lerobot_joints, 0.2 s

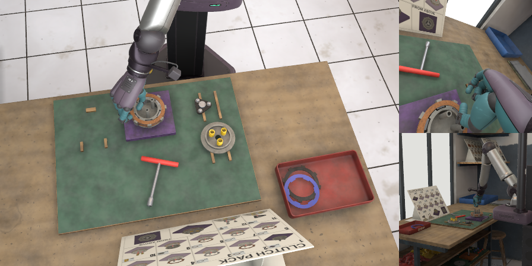R joints -12 35 -33 118 -35 -6 63, 518 -146 924, 5 2 -100, 81 -59 3, 11, tips 18 28 107, 17 65 108, 6 44 74, -10 41 66, -22 40 59. Torso joints 706. Base. Camera 1056 -9 1949, -42 4 -90, 0 100 4
{"j1.pos": -12.4, "j2.pos": 34.5, "j3.pos": -33.0, "j4.pos": 118.3, "j5.pos": -34.7, "j6.pos": -6.4, "j7.pos": 63.2, "grip.pos": 12, "thumb_x.pos": 17.8, "thumb_y.pos": 28.5, "thumb_z.pos": 106.6, "index_x.pos": 17.4, "index_y.pos": 65.3, "index_z.pos": 107.9, "middle_x.pos": 6.2, "middle_y.pos": 43.7, "middle_z.pos": 74.1, "ring_x.pos": -10.0, "ring_y.pos": 40.5, "ring_z.pos": 65.7, "little_x.pos": -21.5, "little_y.pos": 39.5, "little_z.pos": 59.0, "t1.pos": 706.5, "forward.pos": 0.0, "left.pos": 0.0, "turn_left.pos": 0.0}

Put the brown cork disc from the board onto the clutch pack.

{"j1.pos": -9.0, "j2.pos": 28.5, "j3.pos": -28.7, "j4.pos": 118.0, "j5.pos": -37.0, "j6.pos": -0.7, "j7.pos": 62.1, "grip.pos": 12, "thumb_x.pos": 17.7, "thumb_y.pos": 28.1, "thumb_z.pos": 106.6, "index_x.pos": 17.8, "index_y.pos": 64.8, "index_z.pos": 107.7, "middle_x.pos": 6.1, "middle_y.pos": 44.1, "middle_z.pos": 73.6, "ring_x.pos": -10.0, "ring_y.pos": 40.6, "ring_z.pos": 65.1, "little_x.pos": -20.9, "little_y.pos": 39.6, "little_z.pos": 58.6, "t1.pos": 706.5, "forward.pos": 0.0, "left.pos": 0.1, "turn_left.pos": 0.0}
